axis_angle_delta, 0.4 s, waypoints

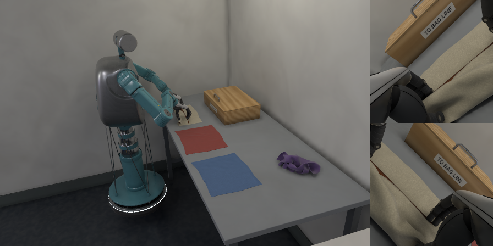R 416 -90 26, -2 0 -100, 100 2 -2, 45, tips 16 15 124, 20 75 125, 4 76 125. L 418 99 23, -3 0 -100, -100 -1 3, 17, tips 16 -31 123, 21 -62 124, 4 -65 124. Base. Camera -16 -2028 963, 20 87 -44, 96 -26 -8

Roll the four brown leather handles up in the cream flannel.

right position: -0.2 -0.1 -0.5; rotation: -0.39 0.92 0.01 0.9; gripper: 3.0; thumb: 0.0 0.6 0.0; index: 0.0 -0.5 -0.1; middle: 0.1 -0.3 0.0
left position: -0.1 0.0 -0.3; rotation: 0.17 -0.98 0.10 0.4; gripper: 2.0; thumb: 0.0 0.4 0.2; index: 0.0 0.0 0.0; middle: 0.0 0.0 0.0
base: 0.0 -0.1 0.1
